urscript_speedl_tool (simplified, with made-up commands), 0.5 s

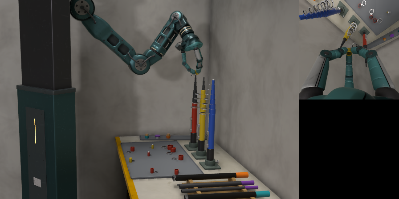R 209 156 1671, 25 97 -1, -32 9 94, 10, tips 0 -13 152, 12 7 152, -12 7 152. Base. Camera 548, 0 17 99, 100 -1 0

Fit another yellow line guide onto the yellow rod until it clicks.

speedl(in_tool([-0.037, -0.046, 0.017, -0.21, 0.41, -0.13]), a=5)
rq_move(255)
set_thumb([0.000, 0.000, 0.000])
set_index([0.000, 0.000, 0.000])
set_middle([0.000, 0.000, 0.000])
set_base([0.000, 0.000, 0.000])
